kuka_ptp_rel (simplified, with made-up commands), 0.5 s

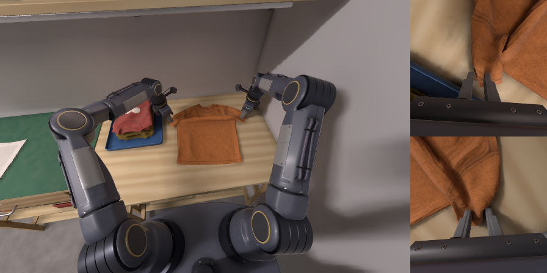R joints 6 50 -9 65 -4 57 -69, 617 -290 823, 10 15 -98, 85 -52 0, 26. L joints 14 64 45 64 -56 69 -28, 627 116 829, 8 -15 -98, -88 -48 0, 18. Torso joints 447. Base. Head -7 54. Camera 46 -9 1451, 58 -7 -81, -12 -99 0

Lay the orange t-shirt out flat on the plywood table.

R: PTP_REL {A1 -0.73, A2 -1.45, A3 -0.15, A4 -0.02, A5 -0.08, A6 1.52, A7 0.91}
R: GRIP(30.2)
L: PTP_REL {A1 -0.33, A2 -1.51, A3 0.26, A4 0.27, A5 0.66, A6 0.65, A7 0.57}
L: GRIP(30.4)
